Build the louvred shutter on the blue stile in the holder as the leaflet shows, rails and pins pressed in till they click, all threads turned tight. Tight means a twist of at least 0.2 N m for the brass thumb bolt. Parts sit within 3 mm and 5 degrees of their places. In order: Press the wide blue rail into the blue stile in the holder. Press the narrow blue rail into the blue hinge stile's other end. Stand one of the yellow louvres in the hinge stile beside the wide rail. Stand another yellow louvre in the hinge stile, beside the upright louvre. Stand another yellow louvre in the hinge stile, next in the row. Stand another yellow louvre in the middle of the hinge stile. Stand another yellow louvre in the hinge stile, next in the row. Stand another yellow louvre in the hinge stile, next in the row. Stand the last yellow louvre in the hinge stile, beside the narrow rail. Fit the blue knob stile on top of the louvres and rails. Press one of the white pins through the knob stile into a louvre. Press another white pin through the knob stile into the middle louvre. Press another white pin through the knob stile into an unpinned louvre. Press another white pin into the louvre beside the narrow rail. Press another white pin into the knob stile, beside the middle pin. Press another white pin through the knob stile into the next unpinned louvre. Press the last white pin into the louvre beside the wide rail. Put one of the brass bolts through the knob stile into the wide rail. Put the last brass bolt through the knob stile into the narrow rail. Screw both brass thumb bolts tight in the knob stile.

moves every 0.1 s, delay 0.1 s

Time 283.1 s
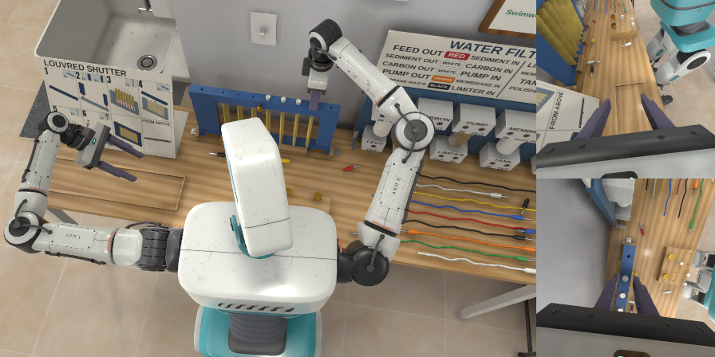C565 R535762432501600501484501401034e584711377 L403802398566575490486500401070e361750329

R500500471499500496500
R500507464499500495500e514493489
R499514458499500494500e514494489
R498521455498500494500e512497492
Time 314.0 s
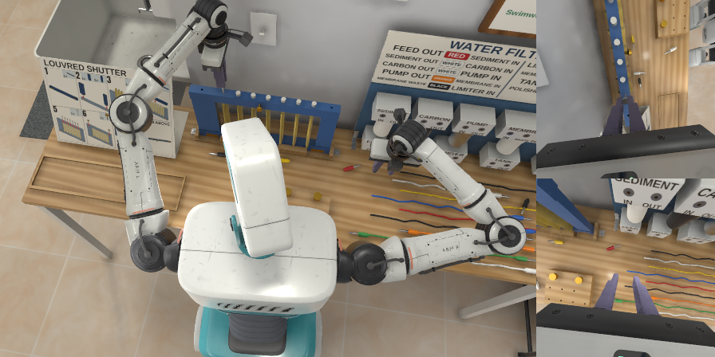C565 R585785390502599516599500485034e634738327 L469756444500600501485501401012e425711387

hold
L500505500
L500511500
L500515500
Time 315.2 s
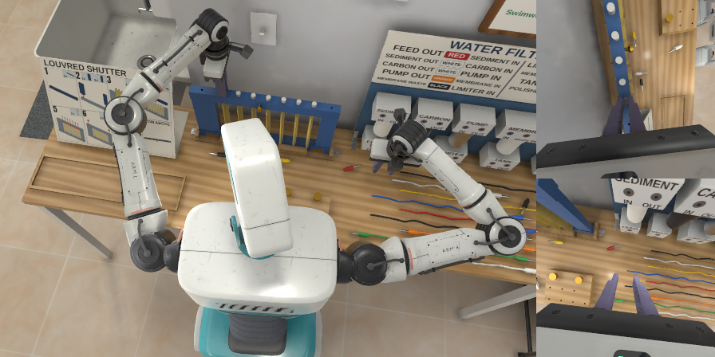C565 R585785389502599516599500485034e634738327 L469767444500600502485502401012e420715388

L501513500
hold
L501513500
hold
hold
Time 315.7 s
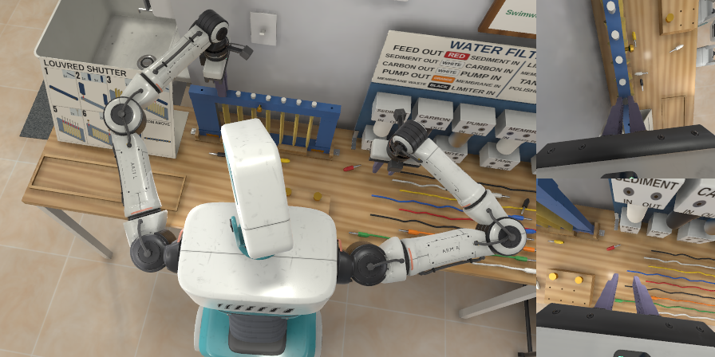C565 R585785389502599516599500485034e634738327 L469767444500600502485502401012e420715388

L501506500499501501522
L501500500
L501499500
hold
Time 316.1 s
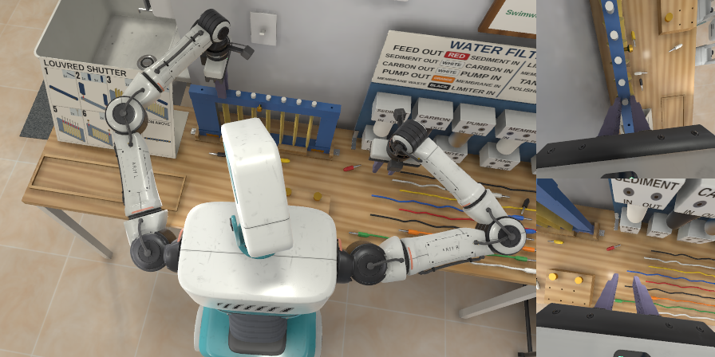C565 R585785390502599516599500485034e634739327 L469767444499600501484500401034e421715388

hold
hold
hold
hold
L500490499500500500512
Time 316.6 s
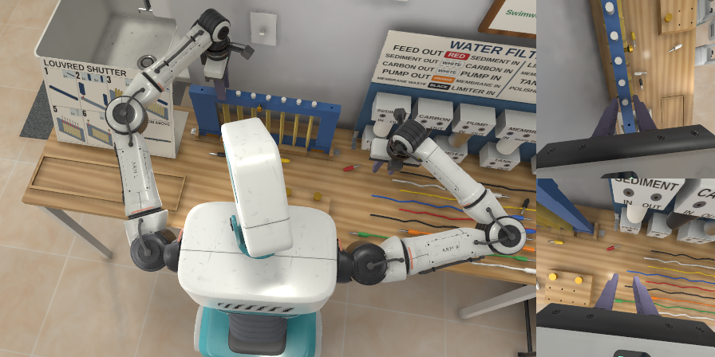C565 R585785390502599516599500485034e634738327 L469767444500600501484501401034e421715388

L501481497
L506482490500499500500
L510490481500498500500e496490494
L515496471500496500500e491490493
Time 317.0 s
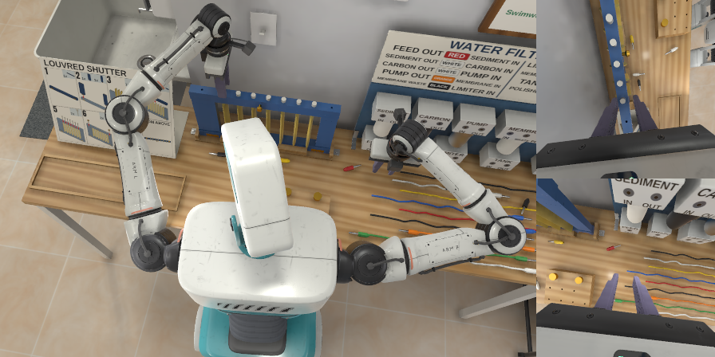C565 R585785390502599516599500485034e634738327 L472760438500600501487501401046e421712386

L520501463500493500500e490492493
L524507458499490500500e492494494
L526512456499487499500e496495496
L527516457499484499500e500496497
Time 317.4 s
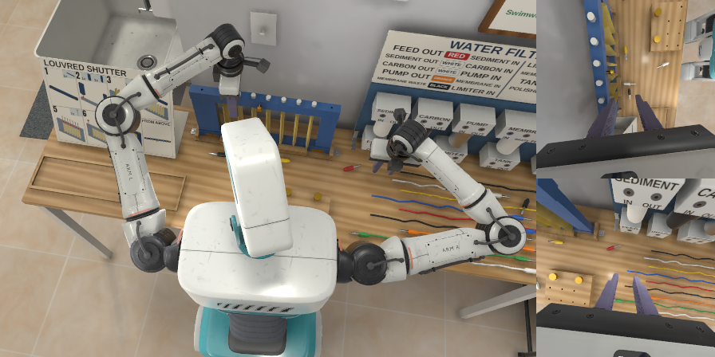C565 R585785390502599516599501485034e634738327 L482763422500600501500501400046e418708384

L528521459499480499500e506496499
L528526462499477500500
L528529465499475500500
L528533468499472499500
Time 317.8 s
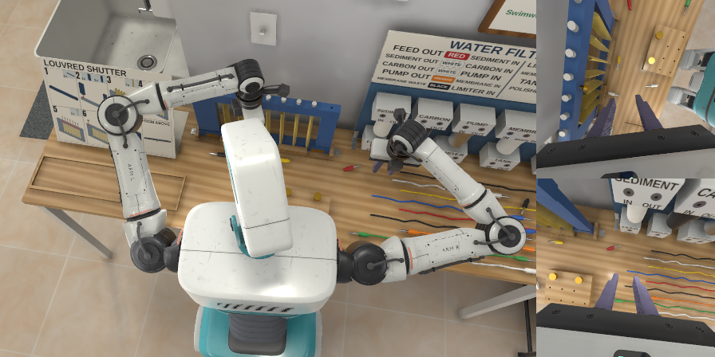C565 R585785390502599516599500485034e634738327 L494774406499600501533501406046e423707384

L527536471499470499500e521498503
L526539475500469499500e524498503
L525540477500468499500e527501503
L524541479499467499500e529504503
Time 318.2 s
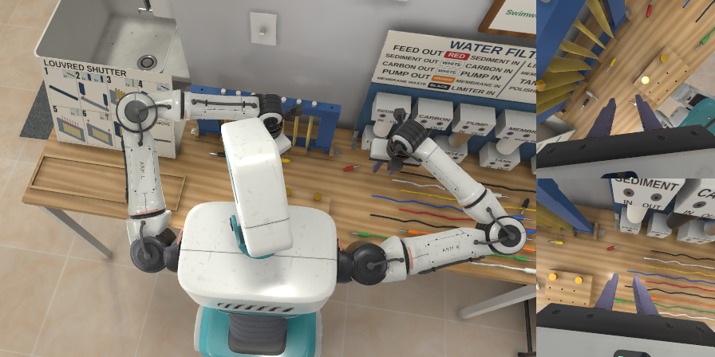C565 R585785390502599516599500485034e634738327 L506791394499600501572501430046e433706385

L523541482499467499500e531505503
L521539486500469499500
L518535488500473499500
L514528491500478499500
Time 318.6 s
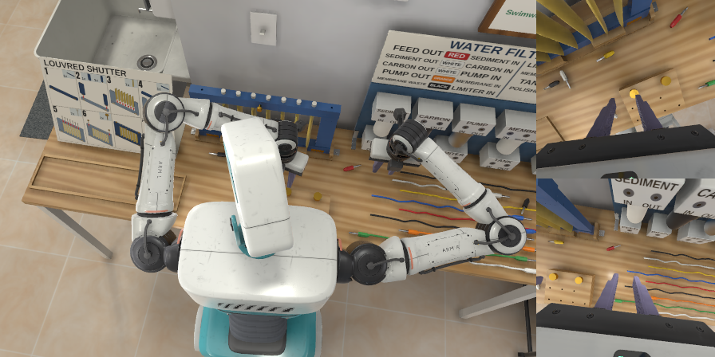C565 R585785390502599516599500485034e634738327 L515808388500600500595500469046e447709387

L510520495500484500500
L506511497500491500500
hold
hold
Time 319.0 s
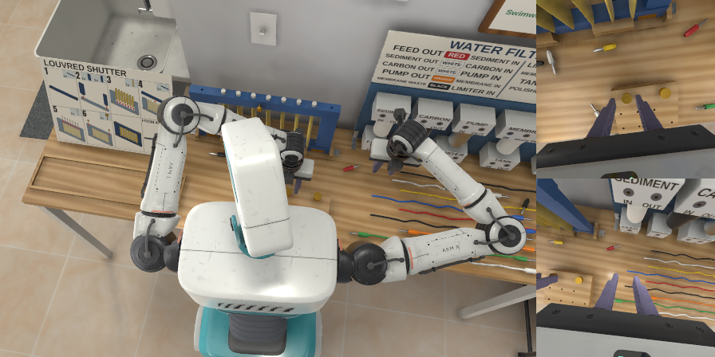C565 R585785390502599516599500485034e634738327 L518813386499600500599501485046e452711387

hold
hold
L500507500
L501514500
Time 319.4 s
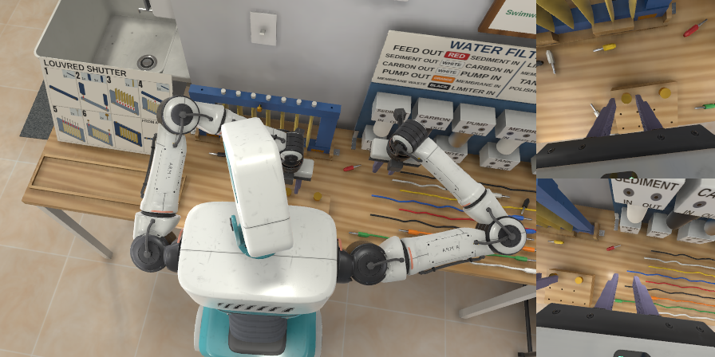C565 R585785390502599516599500485034e634738327 L518815386500600500599500485046e452711387

L501515500e506505501
L501511500
L500506500
hold
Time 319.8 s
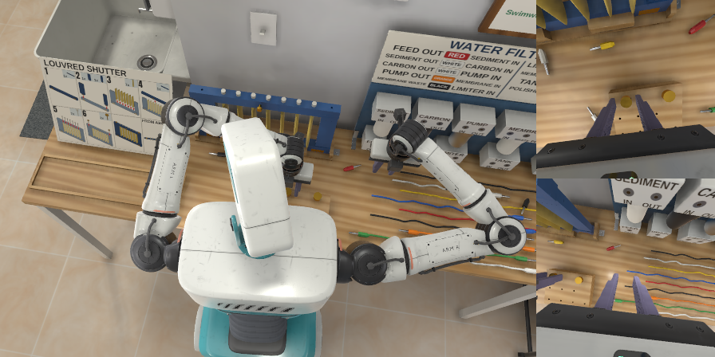C565 R585785390502599516599500485034e634738327 L518819386500600500599500484046e454713388

hold
hold
L500500500500500500468
hold
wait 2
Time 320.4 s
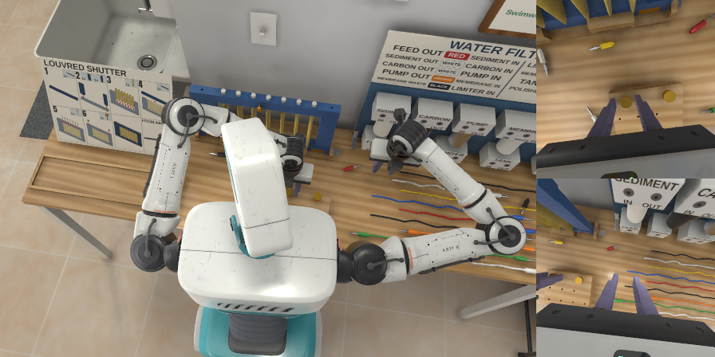C565 R585785390502599516599500485034e634738327 L518819386500600500599500484027e454713388

hold
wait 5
L500485500
L499470500
L495463503500497500500
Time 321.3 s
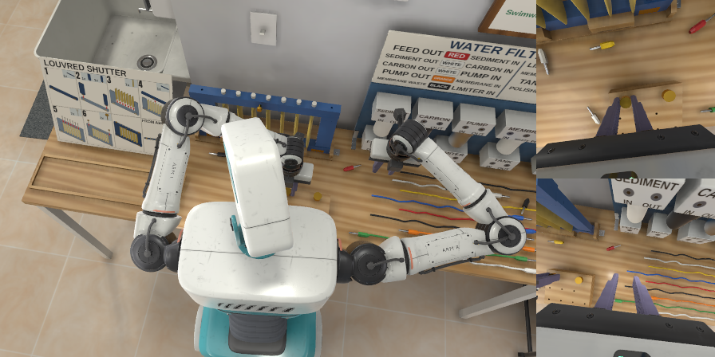C565 R585785390502599516599500485034e634738327 L518815386500600500599500485026e451711387

L490462508500493500500e481481492
L482463516500487500500e475480491
L474464521500482500500e470482492
L469465525500479500500e467484491
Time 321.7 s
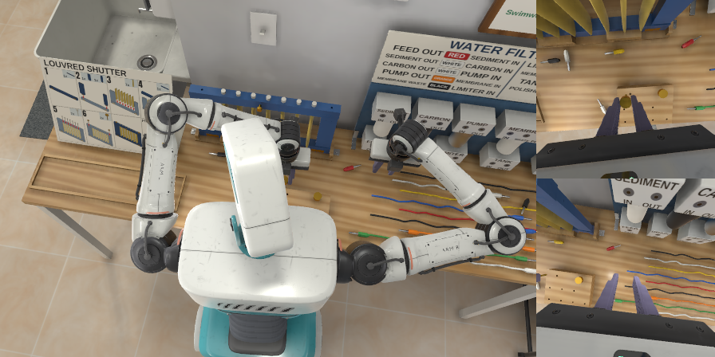C565 R585785390502599516599501485034e634738327 L510797392500600500600500503026e440702383

L466466527500478501500e468486490
L466467528500477501500e470489489
L466468528500476500500e473490488
L465469528500476500500e475491488
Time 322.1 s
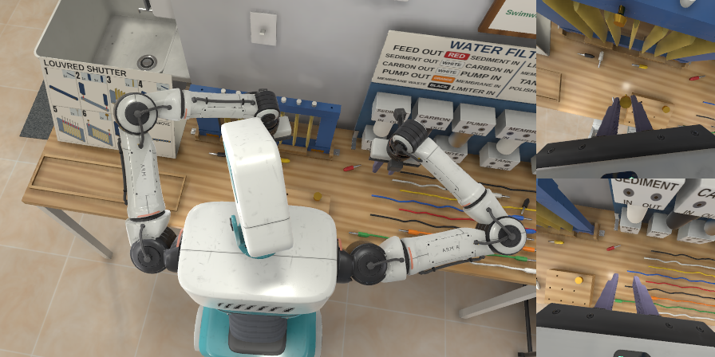C565 R585785390502599516599501485034e634739327 L495782404501600500593499537026e427697378

L464469529500476501500e479492489
L464471529500475501500e482494489
L464472529500475500500e485495490
L463472530500475500500e485500495
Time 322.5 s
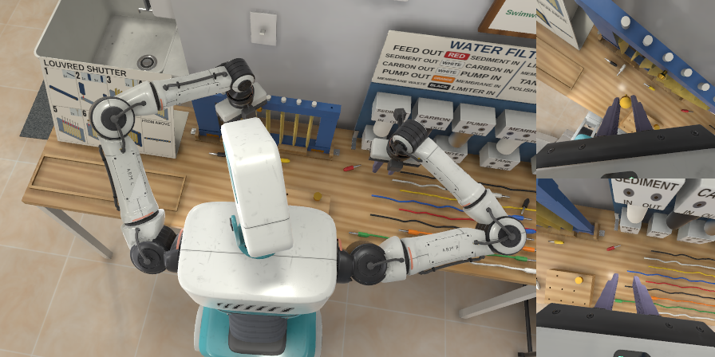C565 R585785390502599516599501485034e634739327 L482771415501600500576500565026e418695373

L463473530501474501500e486505500
L463475531501474501500e491504500
L462476531500475501500e496501499
L465479530500476500500e501500500
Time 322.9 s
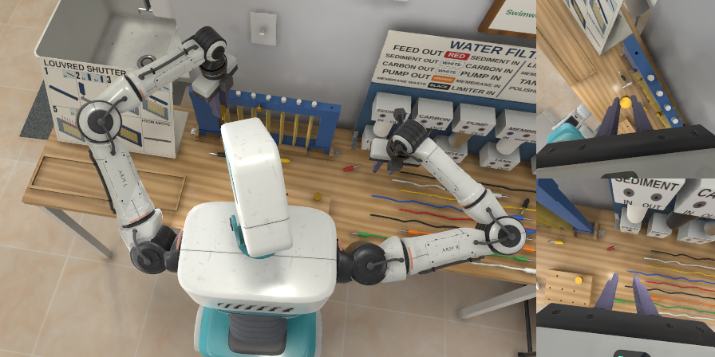C565 R585785390502599516599500485034e634738327 L465759428501600500545500589026e413696373

L469483529501478501500
L478489528501484501500
L488496526500490501500
L496502524500495501500
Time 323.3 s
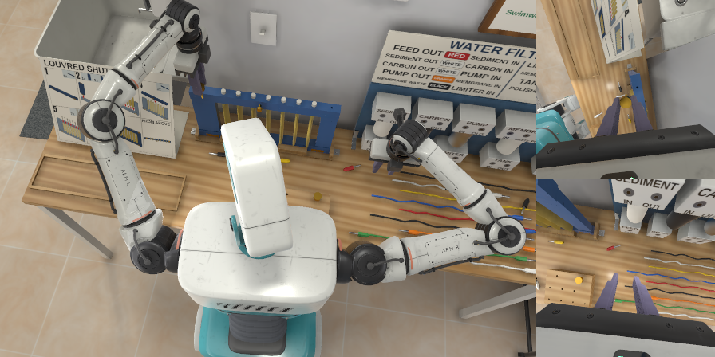C565 R585785390502599516599500485034e634739327 L453753441501600500517500599026e417698376

L501505521
L502504512501500500500
hold
hold
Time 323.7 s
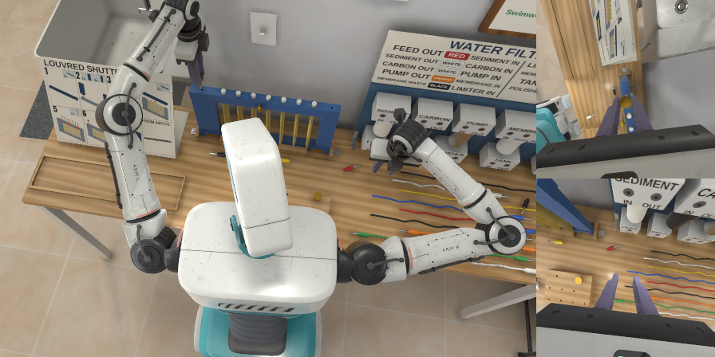C565 R585785390502599516599500485034e634739327 L453754447500600500515500599026e422701380

hold
hold
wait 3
L500501499
L500502499
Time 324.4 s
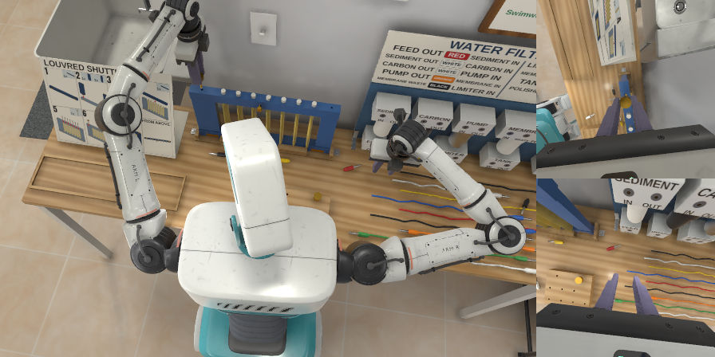C565 R585785390502599516599500485034e634739327 L453754447500600500516500599026e421701380

L500503499e495503502
L500504500e495505502
L500505500
L500505500
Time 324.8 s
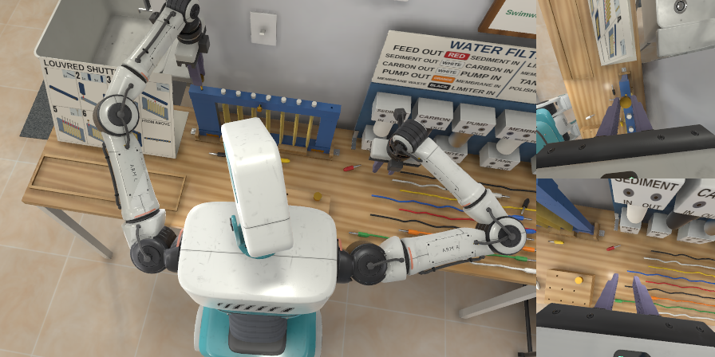C565 R585785390502599516599500485034e634739327 L453756446500600500516500599026e420702380

L500505500
hold
hold
hold
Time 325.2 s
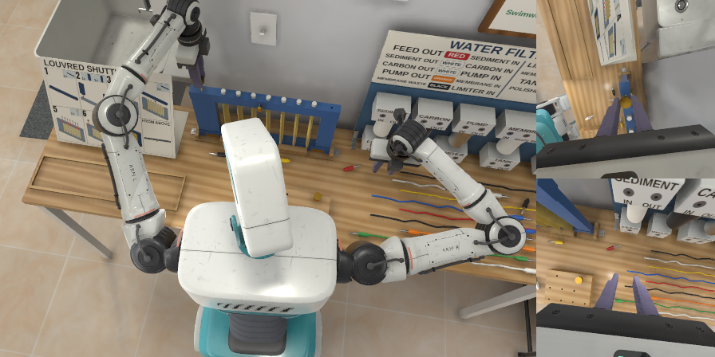C565 R585785390502599516599500485034e634739327 L453757446500600500516500599026e419703380

L500506500
L500511500
L500514500
L500513500
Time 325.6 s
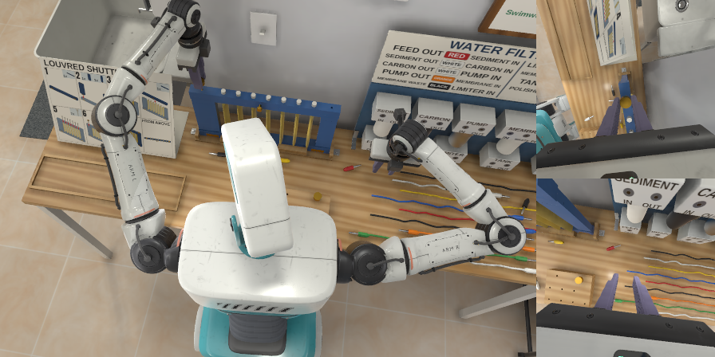C565 R585785390502599516599500485034e634739327 L453761447500600500515500599026e418704381

L500512500
L500510500
L500507500
L500504500
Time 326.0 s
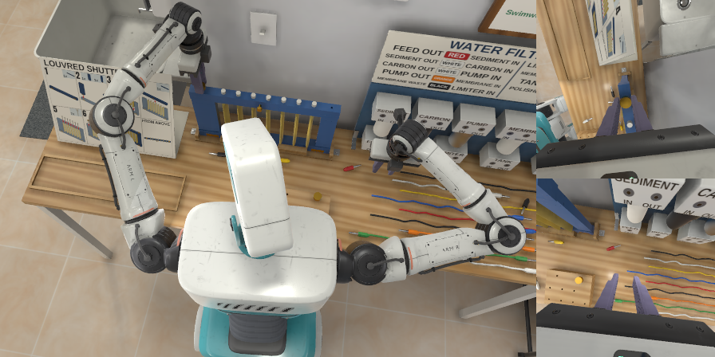C565 R585785390502599516599500485034e634739327 L453766447500600500516500599026e416705381

hold
hold
hold
R487504498498500500513
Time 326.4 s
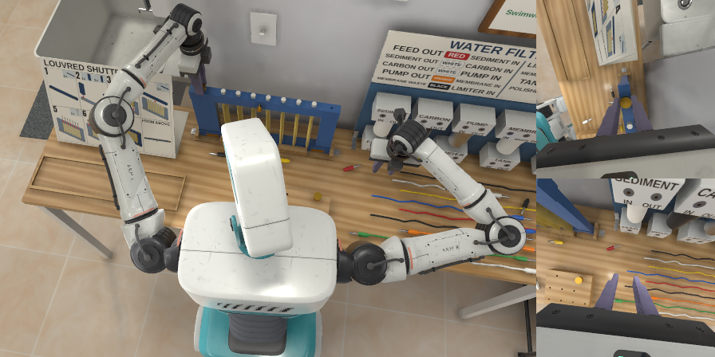C565 R585785390502599516599500485034e634739327 L453766446500600500515500599026e416705381

R473509496497500500500
R463514495496500500500
R459518494496500501500
R456523494496500501500e486493536
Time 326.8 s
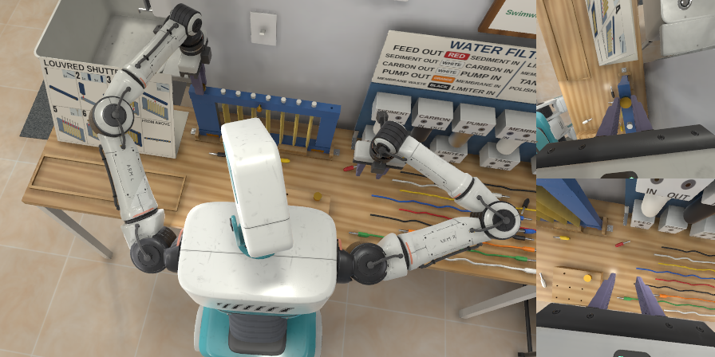C565 R571790387502599511599500485047e631736339 L453766446500600500515500599026e416705381

R457526494495500501500e483494538
R458528494495500501500e481497538
R461530494496500502500
R465530495497500502500
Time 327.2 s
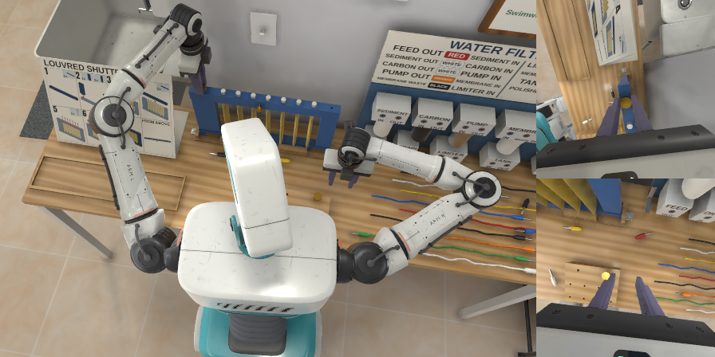C565 R553803384501600504599499484047e622735355 L453766446500600500515500599026e416706381

R470527496497500501500
R476522497498500501500
R483516498
R491509499500500501500
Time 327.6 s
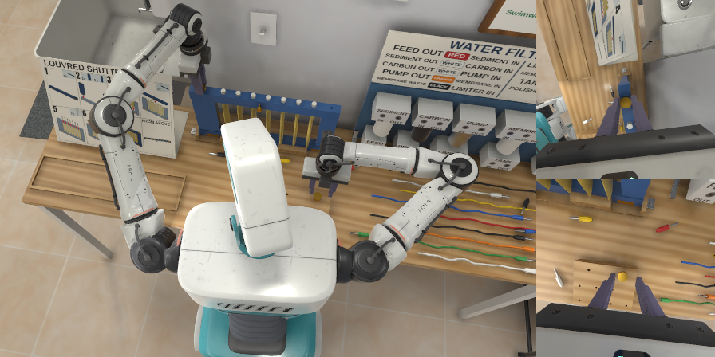C565 R542813383501600500599499484047e615738365 L453766447500600500515500599026e416706381

hold
hold
hold
hold
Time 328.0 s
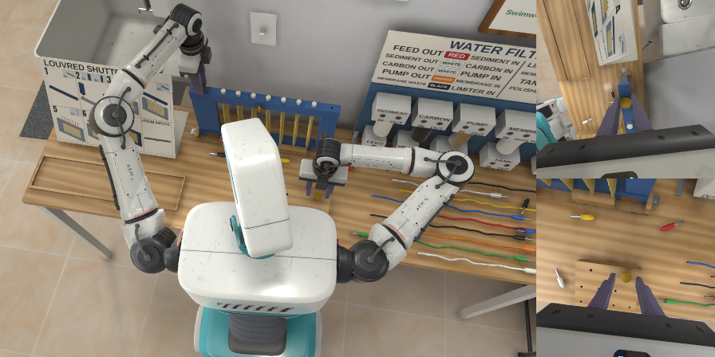C565 R541813383500600500599500484047e614739366 L453766446500600500515500599026e416706381

hold
R501507500
R502513500
R502514500
R501512500
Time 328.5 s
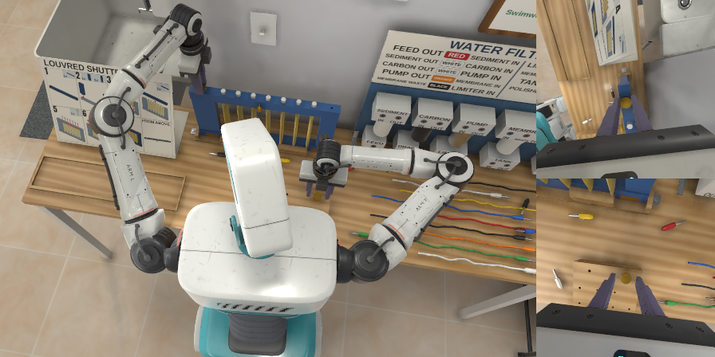C565 R542818383500600500599500484047e615741366 L453766446500600500515500599026e416706381

R500507500
hold
hold
R500500500500500500468
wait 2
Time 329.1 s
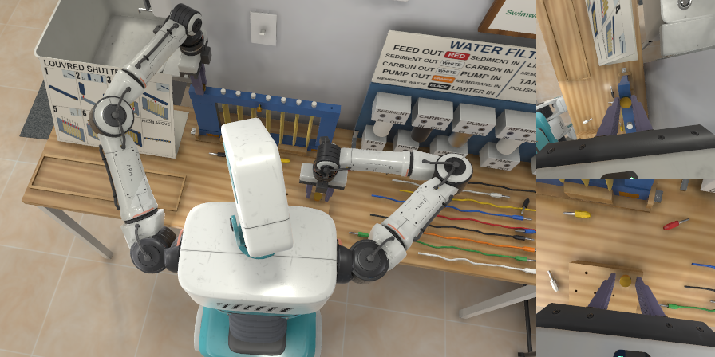C565 R542819383500600500599500484047e614742366 L453766446500600500515500599026e416706381

hold
hold
hold
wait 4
R500486499
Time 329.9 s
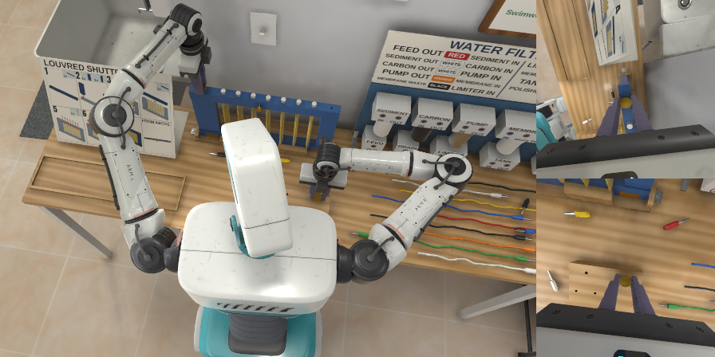C565 R542819383500600500599500484026e614742366 L453766446500600500515500599026e416706381

R500471500e501483497
R501460505500504500500e501478496
R502455509499510500500e498478497
R502453516499518500500e497478498
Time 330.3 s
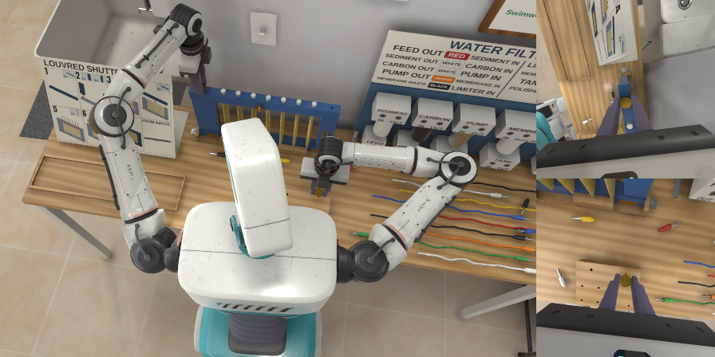C565 R542806384500600501598500480026e615734364 L453766446500600500515500599026e416705381

R503454523500525500500e494479500
R504456527500529500500e493480501
R504457528500531500500e491479502
R504458528501532500500
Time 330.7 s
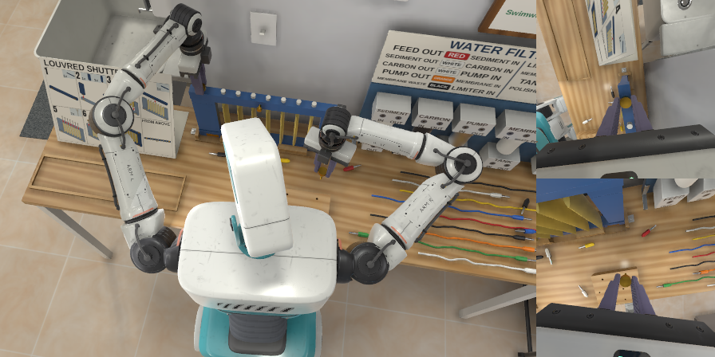C565 R544786394500600500583500444026e612724364 L453766446500600500515500599026e416705381

R505460529501532499500
R505463529500531499500
R504465529500531500500
R504467529501532500500
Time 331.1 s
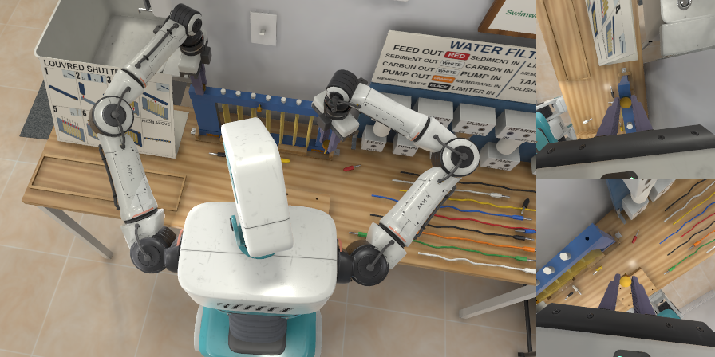C565 R545769406500600499548499412026e606717367 L453766446500600500515500599026e416705381

R505469529501532500500e482481503
R505472528501530499500
R504477527501527499500e480482504
R504486529501521500500e480484504
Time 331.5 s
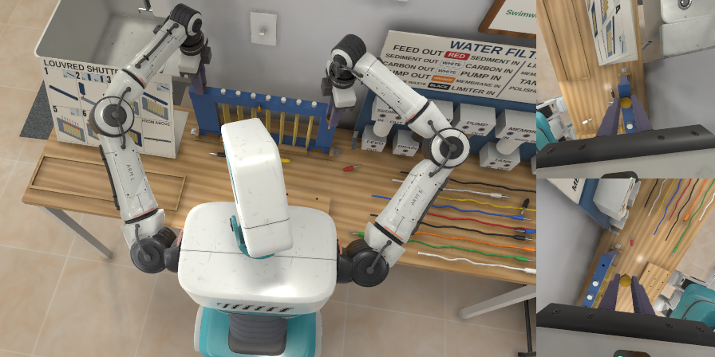C565 R547756418500600499503499400026e597709369 L453766446500600500516500599026e416705381

R505493529501514500500
R505499525501507500500
R504504520
R502504511
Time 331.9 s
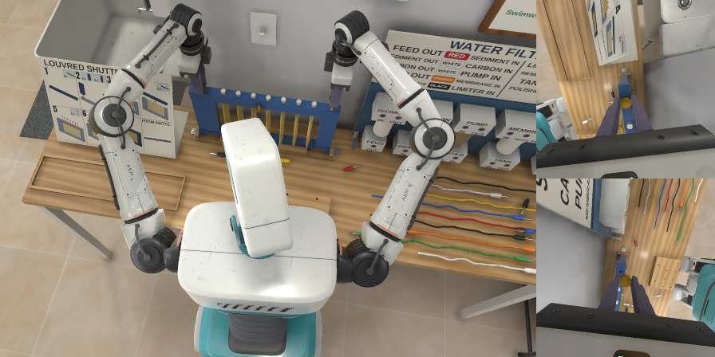C565 R549753430500600499484499401026e590708372 L453766447500600500515500599026e416705381

R501502504501500499500
hold
hold
hold
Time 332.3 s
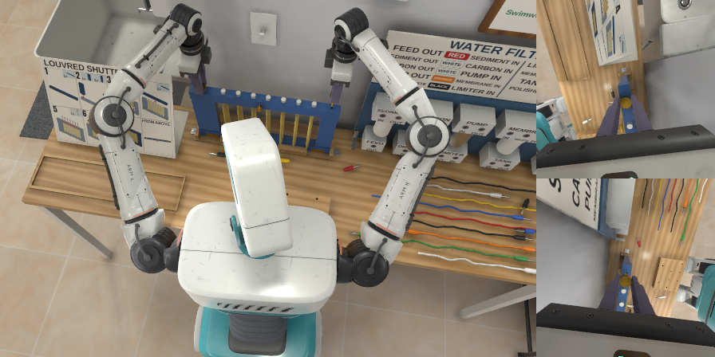C565 R549754432501600500484501401026e590708372 L453766446500600500515500599026e416705381

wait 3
R499501499
R499502498
R500504499
R500504500
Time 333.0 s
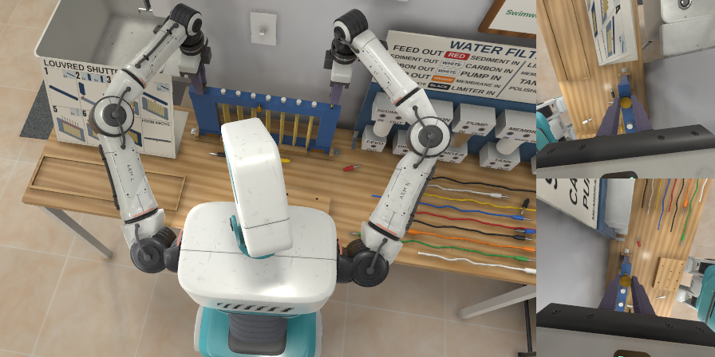C565 R549755431501600500484501401026e590708372 L453766446500600500515500599026e416705381

R500505500
R500504500
R500504500
R500503500
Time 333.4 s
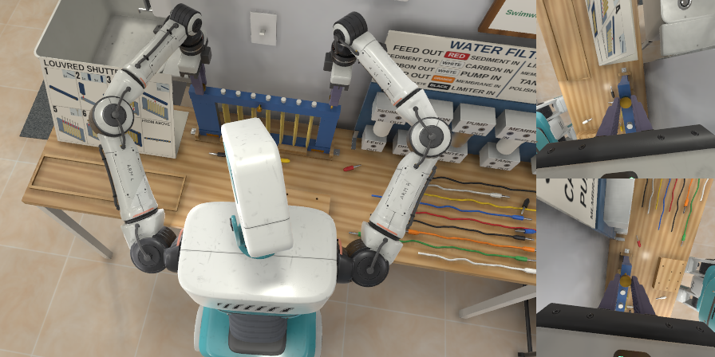C565 R549757431501600500484500401026e591709372 L453766446500600500515500599026e416705381

hold
hold
hold
R500505500
R500511500
